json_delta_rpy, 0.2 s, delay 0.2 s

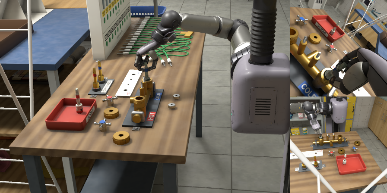R 424 -223 906, -4 21 -98, 99 16 0, 0, tips 14 30 91, 15 49 93, 5 36 54, -8 34 49. Base. Camera 169 1147 1495, 17 -88 -44, -99 -16 -6

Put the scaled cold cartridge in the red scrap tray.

{"arm": {"position": {"x": 2.5, "y": 2.3, "z": 12.6}, "ring": {"ring_x": 0.0, "ring_y": 1.0, "ring_z": -1.2}}}
